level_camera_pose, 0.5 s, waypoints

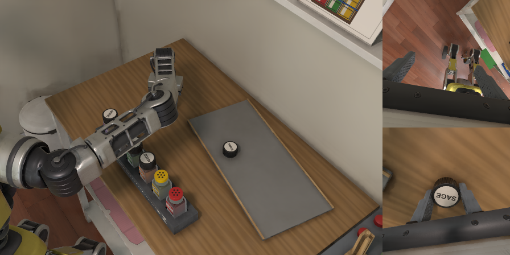R -89 1133 1140, 0 100 0, -98 0 18, 47. L -662 804 1087, 0 100 0, 95 0 -31, 110. Base. Camera 1973, 0 74 67, 100 0 0
R478783535500600500402500518047 L334701522500600500595500469110 B500500500

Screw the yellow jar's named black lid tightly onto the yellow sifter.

R478772517500600500403500476037
